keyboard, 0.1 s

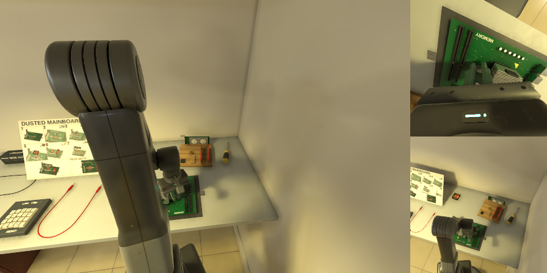R -125 608 422, 0 100 0, -83 0 -56, 13. Base. Camera 651, 0 57 82, 100 0 0

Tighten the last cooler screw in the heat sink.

> d1 w1 q12 z10
